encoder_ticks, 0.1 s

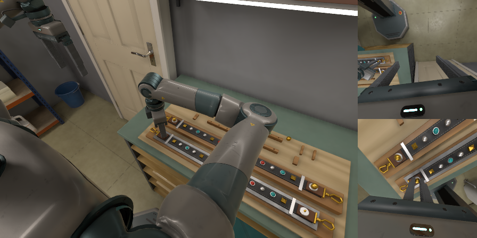R joints 75 9 -83 112 -102 100 146, 459 57 61, 1 0 -100, -71 -71 0, 16. L joints 120 73 -86 124 -63 111 -123, 401 398 334, 0 0 -100, 0 100 0, 128. Torso joints 712. Base. Camera 118 -285 666, 54 39 -74, 51 -86 -8
2903,2156,1104,3325,882,3181,3705,16,3414,2877,1072,3462,1335,3314,648,128,712,0,0,2048

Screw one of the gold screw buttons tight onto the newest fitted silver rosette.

2905,2157,1098,3323,885,3174,3639,0,3414,2876,1072,3461,1335,3314,648,128,711,0,0,2048
